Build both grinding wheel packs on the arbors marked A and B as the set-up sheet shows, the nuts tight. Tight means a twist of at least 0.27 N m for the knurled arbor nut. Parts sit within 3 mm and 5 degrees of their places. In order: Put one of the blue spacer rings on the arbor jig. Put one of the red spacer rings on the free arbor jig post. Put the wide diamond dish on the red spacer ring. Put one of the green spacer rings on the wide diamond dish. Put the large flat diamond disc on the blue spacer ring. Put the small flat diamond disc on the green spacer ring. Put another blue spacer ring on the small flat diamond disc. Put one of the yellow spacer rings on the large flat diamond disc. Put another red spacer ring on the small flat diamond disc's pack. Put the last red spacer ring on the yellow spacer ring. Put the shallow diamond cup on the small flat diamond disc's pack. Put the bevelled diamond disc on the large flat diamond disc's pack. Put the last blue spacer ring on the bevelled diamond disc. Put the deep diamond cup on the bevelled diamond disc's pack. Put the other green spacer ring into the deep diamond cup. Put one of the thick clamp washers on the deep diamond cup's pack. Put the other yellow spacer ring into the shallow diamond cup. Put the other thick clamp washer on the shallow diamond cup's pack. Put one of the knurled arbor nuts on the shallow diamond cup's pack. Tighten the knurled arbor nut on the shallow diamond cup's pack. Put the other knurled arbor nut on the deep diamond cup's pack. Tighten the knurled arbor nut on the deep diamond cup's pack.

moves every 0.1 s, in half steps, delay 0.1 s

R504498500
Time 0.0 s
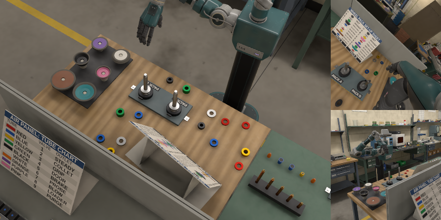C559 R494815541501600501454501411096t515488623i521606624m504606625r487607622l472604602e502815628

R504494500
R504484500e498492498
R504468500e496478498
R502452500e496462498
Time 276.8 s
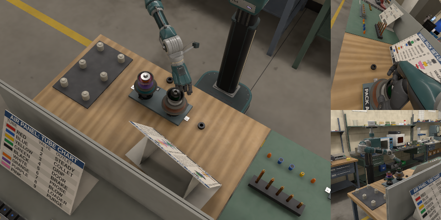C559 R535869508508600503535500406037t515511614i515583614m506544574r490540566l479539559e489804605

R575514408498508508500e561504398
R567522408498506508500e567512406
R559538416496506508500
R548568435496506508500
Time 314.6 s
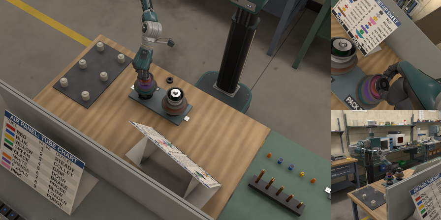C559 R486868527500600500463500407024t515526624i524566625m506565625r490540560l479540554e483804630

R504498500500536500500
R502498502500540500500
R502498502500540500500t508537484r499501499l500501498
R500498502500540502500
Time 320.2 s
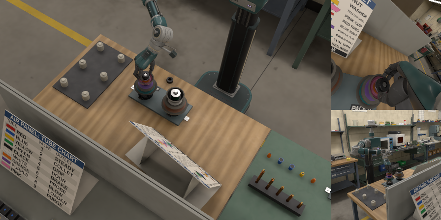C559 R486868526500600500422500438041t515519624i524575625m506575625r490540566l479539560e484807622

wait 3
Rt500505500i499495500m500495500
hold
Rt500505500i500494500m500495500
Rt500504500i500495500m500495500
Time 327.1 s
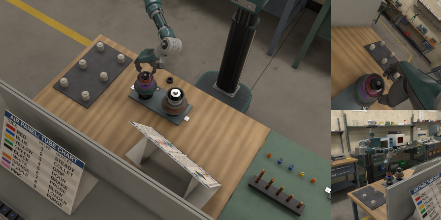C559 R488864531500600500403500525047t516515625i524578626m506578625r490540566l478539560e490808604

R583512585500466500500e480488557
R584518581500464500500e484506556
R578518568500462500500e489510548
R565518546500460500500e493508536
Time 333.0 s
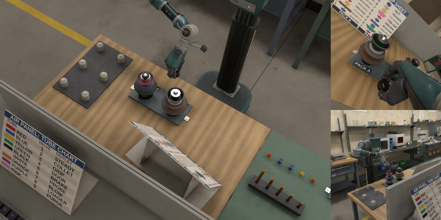C559 R523881539501600499442500419026t515523624i524565625m507565626r490541557l479540552e485811621

R486436424500464500500r500502499l500501499
R481436417500464500500
R477436413500464500500
R477436413500464500500
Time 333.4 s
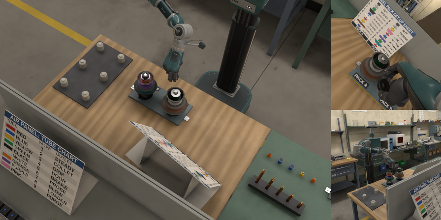C559 R520869524502600500464501407026t515523624i524565625m507565626r490542556l478542551e485802617

R479444415500466500500
R480462421500468500500e517482453
R486488442498476500500e515494458
R493514470498488502500
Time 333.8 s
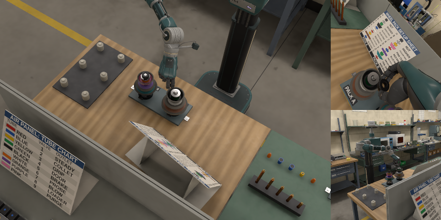C559 R515858507502600501487501401026t515523624i524565625m507565626r490543556l478542551e488797608

R498524494
R502518502t503519495m499490496
hold
hold
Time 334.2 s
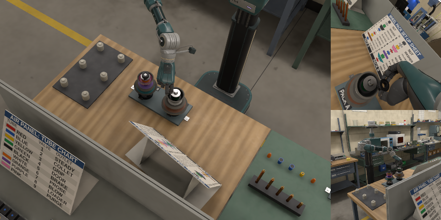C559 R514861503502600500493500400026t515523624i524565625m507565626r490543556l478542551e489798605

hold
R504498502500498500500
R506500502
R516502500
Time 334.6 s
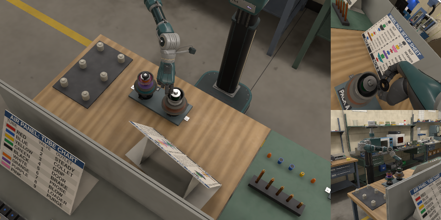C559 R514861503502600500493500400026t516523624i524565625m506564625r490543556l478542551e489798605

R528504499
R536504499
R534504499
R526508501
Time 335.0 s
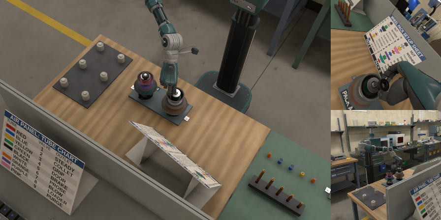C559 R518862503502600500494500400026t516523624i524565625m506564625r490543556l478542551e490798604

R518510501t500519495i498490497
R510512500
R506510500
R502510500
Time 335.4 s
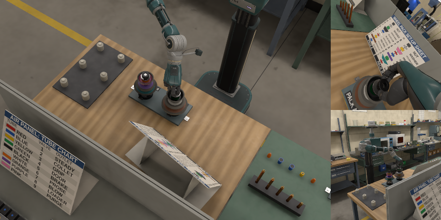C559 R521864502502600500494500400026t516523624i524565625m506565625r490543556l478542551e490799602

R502510502
hold
hold
R502502502500540500500t501520495
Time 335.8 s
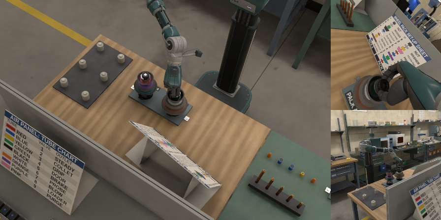C559 R521866502502600500494500400026t516523624i524565625m506564625r490543556l478542551e490800602

R502502502500578498500t501521494i499489497
R504500500500600500500m500490496
R504500500500602500500
R504500500500604500500
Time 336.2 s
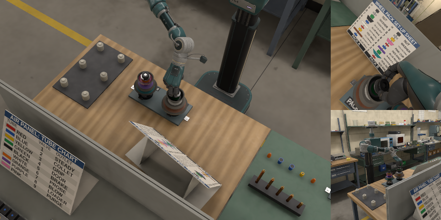C559 R521866503502600499454501411026t515523624i524565625m506564625r490543556l478542551e492802597

R504500500498604500500
R506500502500602500500
R506500502500602500500e562516426
R506500500502602500500t504522494i498491497
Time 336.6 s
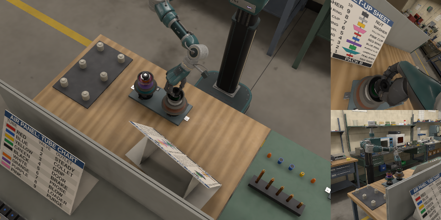C559 R521866503502600498408501462026t514523624i524564625m507565625r490543556l478542551e501805584

R508500500502596500500e568510434
R508500500500564500500e545506459
R506500500500528500500e523498479
hold
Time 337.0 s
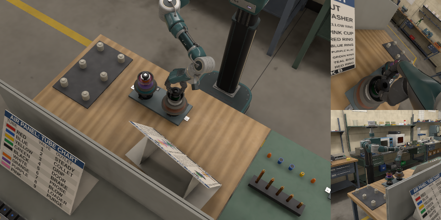C559 R521866503500600498402500522026t514524624i524564625m507566625r490543556l478542551e512807573

R506500500t505521495i498490497
hold
Rt502511498i499495499m500494498
Rt499500500i500499500m500499500
